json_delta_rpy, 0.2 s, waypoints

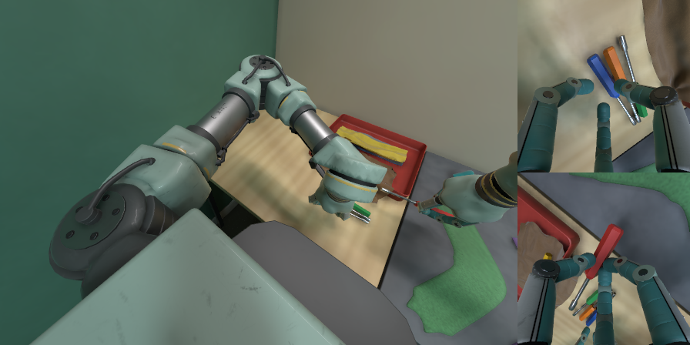R 511 -151 95, 29 5 -96, -95 -7 -30, 7, tips 0 -20 146, 6 5 146, -6 5 146. L 410 53 46, 39 4 -92, 91 10 39, 30, tips 0 23 147, 20 -11 146, -20 -12 146. Base. Camera 85 48 486, 49 41 -77, 64 -77 0

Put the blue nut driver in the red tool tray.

{"right": {"position": {"x": -0.3, "y": -0.1, "z": 0.3}, "grip": 0.00, "thumb": {"thumb_x": 0.0, "thumb_y": 13.0, "thumb_z": -6.1}, "index": {"index_x": -14.2, "index_y": -9.8, "index_z": -10.0}, "middle": {"middle_x": 14.2, "middle_y": -10.5, "middle_z": -11.3}}, "left": {"position": {"x": 1.1, "y": -0.3, "z": -1.9}, "index": {"index_x": 0.0, "index_y": 0.1, "index_z": -0.1}, "middle": {"middle_x": -0.1, "middle_y": -0.1, "middle_z": 0.0}}}
